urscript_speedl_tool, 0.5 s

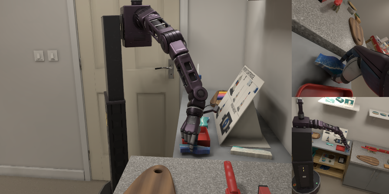R 166 452 943, 0 100 0, -43 0 -90, 25, tips 12 13 105, 12 63 105, 6 38 53, -9 35 47, -18 35 43. Base. Camera 1330, -1 26 97, 100 3 0

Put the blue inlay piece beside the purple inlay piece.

speedl(in_tool([-0.004, -0.042, -0.141, -0.02, -0.07, -0.42]), a=5)
rq_move(225)
set_thumb([0.000, 0.000, 0.000])
set_index([0.000, 0.000, 0.000])
set_middle([0.000, 0.000, 0.000])
set_ring([0.000, 0.000, 0.000])
set_little([0.000, 0.000, 0.000])
set_base([0.000, 0.000, 0.000])
